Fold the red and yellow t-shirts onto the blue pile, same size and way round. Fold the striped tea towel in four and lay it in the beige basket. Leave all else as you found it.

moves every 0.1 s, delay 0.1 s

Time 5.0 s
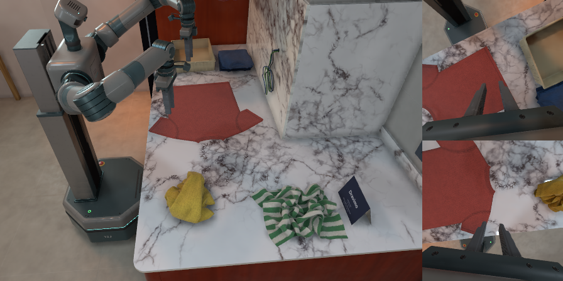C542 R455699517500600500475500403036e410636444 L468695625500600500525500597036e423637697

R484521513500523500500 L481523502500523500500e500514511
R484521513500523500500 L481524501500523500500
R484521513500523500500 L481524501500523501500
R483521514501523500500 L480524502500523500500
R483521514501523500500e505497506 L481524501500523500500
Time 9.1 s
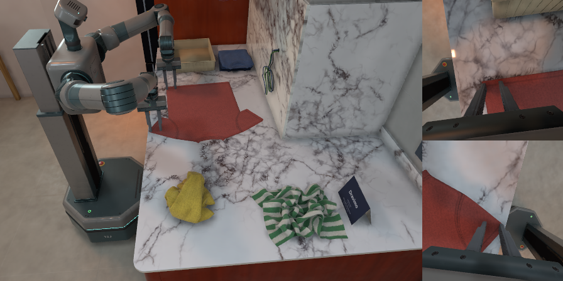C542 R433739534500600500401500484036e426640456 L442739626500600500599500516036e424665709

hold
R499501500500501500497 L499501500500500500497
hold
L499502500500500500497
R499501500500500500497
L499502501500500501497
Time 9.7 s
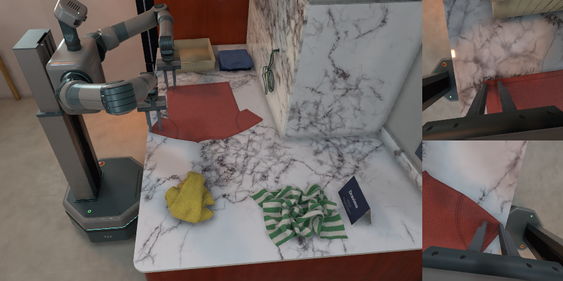C542 R433739534500600500401500485030e426640456 L442739626500600500599499516030e424665709

R499501500500500500497
L499501501500500501497
R499501500500500500497
L499502500499500500497
R499501500500500500497
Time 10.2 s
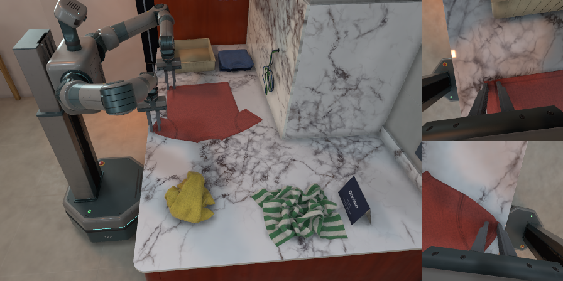C542 R433739534500600500401500484025e426640455 L442739626500600500599500516022e424665709

L498502500500500500497
R499501500500500500497
L499502500500500500497
R499501500500500500497
L499501500500500501497
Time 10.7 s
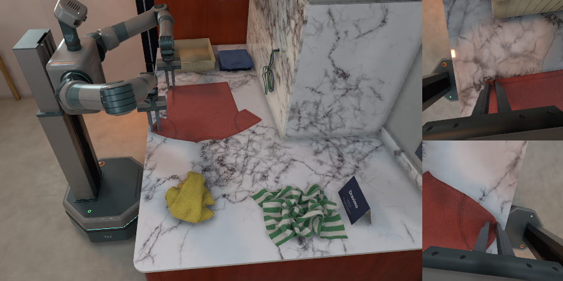C542 R433739534500600500401500484017e426640455 L442739626500600500599500516016e424665709

R499501500499500500497
L498502500500500500497
R499501500500500500497
L498502501500500500497
R499501500500500500497
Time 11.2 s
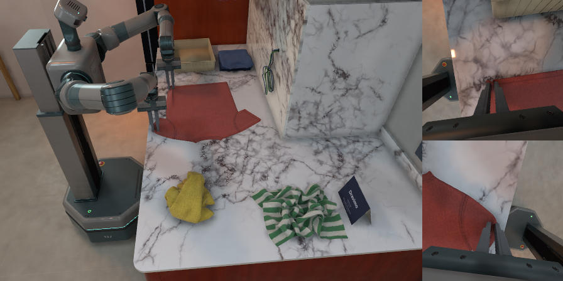C542 R433739534500600500401500484012e426640455 L442739626501600500599499516008e424665709

L499502501500500501497
R499501500500500500497
hold
hold
hold
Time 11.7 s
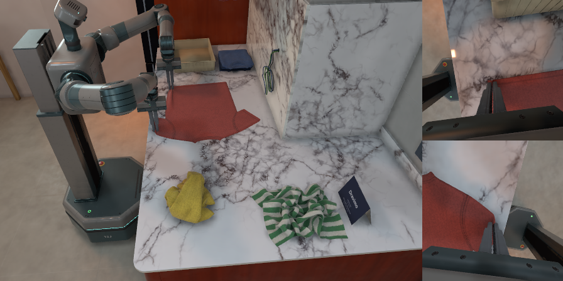C542 R433739534500600501401500484005e426640455 L442739626500600500599500515004e424665709

L499502501500500500490
R499501500499500500490
hold
hold
hold
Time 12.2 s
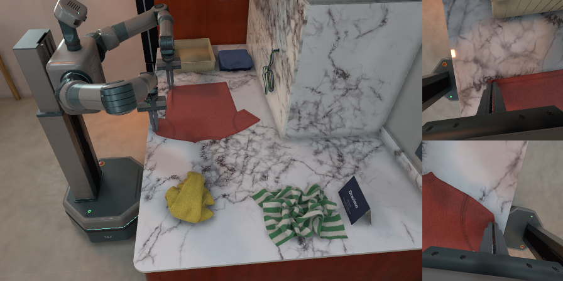C542 R433739534500600500401500484004e426640456 L442739626500600500599500515004e424665709

R500494500500500501500 L499499500500500502500
R501487500500500502500 L499496500499500504500
R504476501500500504500 L500493501499499507500
R506468502499500505500 L501489501499499508500
R510465503499500506500e496485505 L502488501499500509500
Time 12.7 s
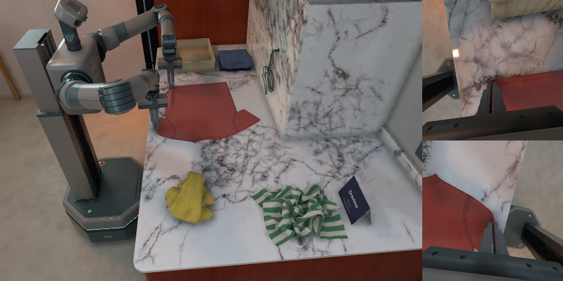C542 R434733534496600500401496484004e424638455 L442737627493600499598507516004e424665709

R514466503499500506500e498485508 L504488501499500510500
R520468503499500506500 L505489501498500510500
R524470504499500506500 L506490502498500510500
R527473504499500506500 L507491501498500510500
R529476505499500505500 L508491501499500509500e505500494
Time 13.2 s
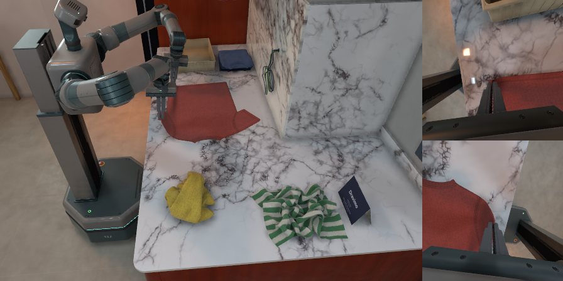C542 R443719536487599498402487484004e424633459 L445733627479598496596522515004e426665708

R531480505499500505500 L508492501499500509500e506500492
R533483505499500505500 L508493502499500509500e506500492
R534487505499500505500 L509494502499500509500e508504490
R535489506499500505500 L510495502498500509500e508505490
R536493506499500504500 L510497502499500509500e508506490
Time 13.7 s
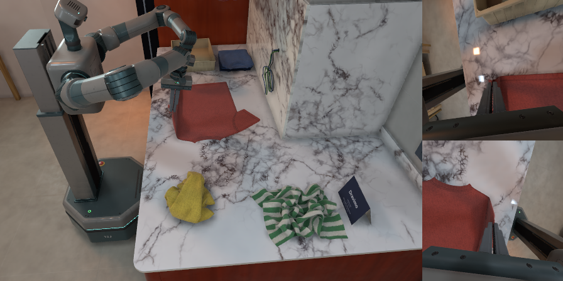C542 R458712538479598497404478485004e430632467 L449730628465594494592535515004e428666704

R536495506499500504500 L510498502499500509500e509509489
R537499506499500504500 L509499501499500509500e509510489
R537502506499500505500 L509499502499500509500e509508488
R536505506499500505500 L509500502499500509500
R535507505498500505500 L510501502499500509500
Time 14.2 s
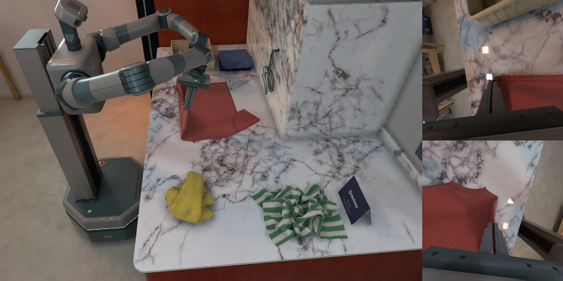C542 R474712541471596496406471485004e439636478 L454730628453588492587548514004e432669700

R534511505498500504500 L509502502499500509500
R532513505499500504500 L508503501498500508500
R522511504 L505502501499500506500
hold
hold
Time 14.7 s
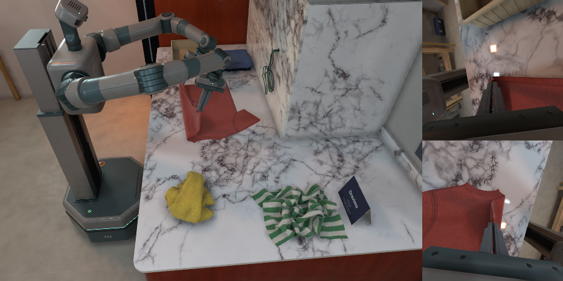C542 R486717543465594495408465485004e447642488 L457731629443582491581557513003e435672696

R499499500500500500500
hold
hold
R499499500
L499500500
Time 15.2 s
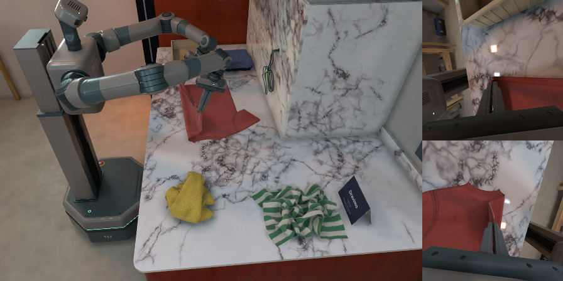C542 R486717543465594495408465485004e447642488 L457731629443582491581557513003e435672695

hold
R498498499
R498498499
hold
hold
hold
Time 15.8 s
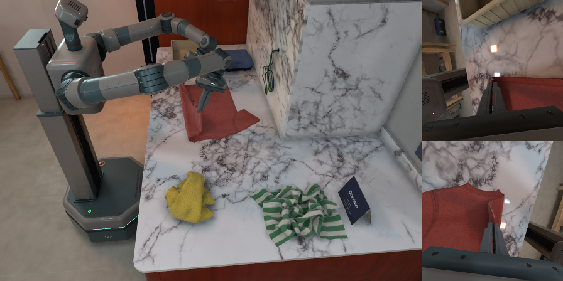C542 R486716542465594495408465485004e447642488 L457731629444582491581557513003e435672695

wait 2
R503503501499500501500 L500500500500500502500
R509508501499500502500e509508516 L502501500499500504500
R515515503499500504500 L504504501499500506500
R520520503499500505500 L506506501499500508500
R521524503499500505500 L506507501499500509500e509510483
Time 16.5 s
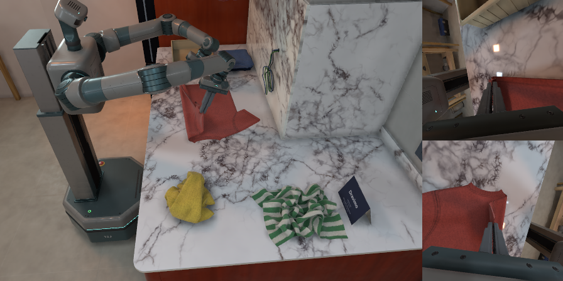C542 R491721543461592494409461486004e450646494 L459732629439578490577562513003e436675693

R520527503499500505500 L505507501499501509500e510509481
R518528503499500505500 L504507501499500509500e509506481
R516528503499500504500 L503507501499500509500e508508482
R512525502499499503500 L502506501499500507500e509509483
R508519501499499502500 L502505500499500505500e507508486
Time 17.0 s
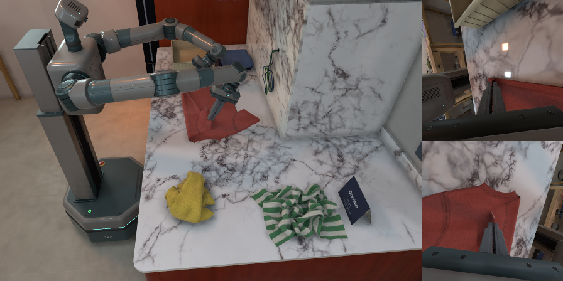C542 R499733544454589493412454486004e457658506 L461736630428569488568573511003e440678686

R504512501
R501506500 L499502500500500501500
hold
hold
hold
hold
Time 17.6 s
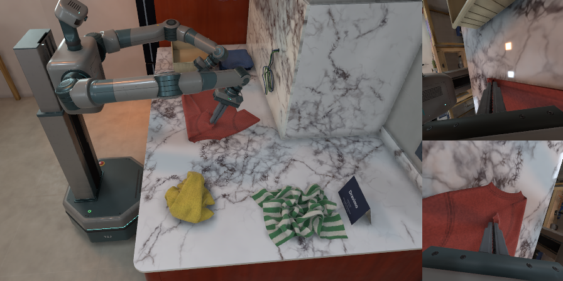C542 R500736545454588492413453486004e458661509 L461737630427567488566574511003e440679685

hold
R499500500
hold
hold
L499499500
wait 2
R501498500500500500514 L500498500500500500515
R503497500 L503496501
R507496501 L508495501
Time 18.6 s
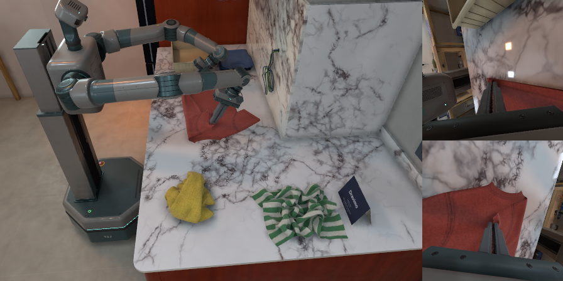C542 R501736545454588492413453486018e458662510 L462736630427567488566574511017e441678684

R511496502500500499500 L512496502500500498500
R515495503501500496500 L518494502501500494500e504489488
R517493503502500492500 L521493503502500489500e502478491
R517490502502500489500 L521491503502500484500e499470497
R515487502502500488500 L519489503503500482500e495472504
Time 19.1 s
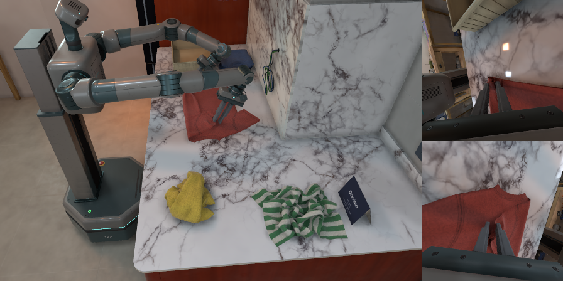C542 R507734546458591494411458485018e458661512 L469734631432572489571569512018e441672682

R512484502502500487500 L516486503503500480500e492474511
R511481502502500487500 L515483503503500479500e491474513
R509478501502500488500 L514478502503500479500e488471514
R508474501502500488500 L513474502503500479500
R506470501502500488500 L511470502503500479500
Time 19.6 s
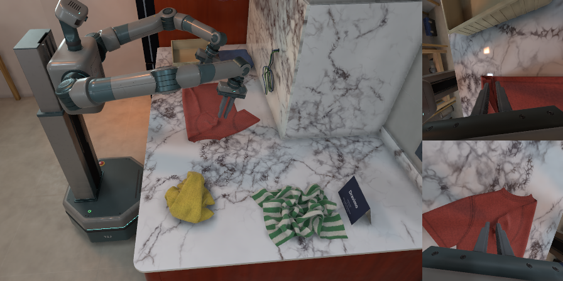C542 R513727547475597496404475484018e455652505 L476728632456590493588545514018e436659688

R505469501502500488500 L509468502503500479500
R503471500501500490500 L506470501502500482500
R501476500501500492500 L503475500502500486500
R500485500 L501484500
hold
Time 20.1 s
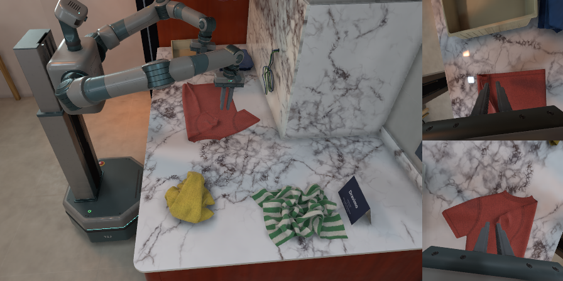C542 R515715547490600498402490484018e450643499 L479716633481598497597519516018e430649694

L500498500
hold
hold
hold
hold
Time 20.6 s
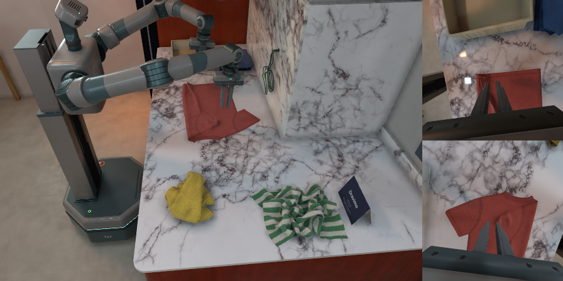C542 R515715547491600498402491484018e450643499 L480715633482598497597518516018e430649694

hold
L498499499
hold
hold
hold
L493499500500500496511
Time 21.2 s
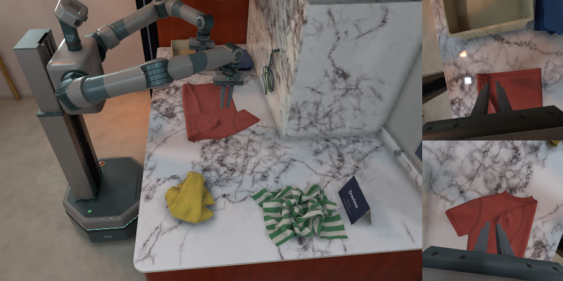C542 R515715547491600498402491484018e450643499 L479715632482598497597518516018e430649694

L487500499501500491500e490492512
L479501499502500486500
L473502498503500482500
L472505498503500479500
L473507498503500478500
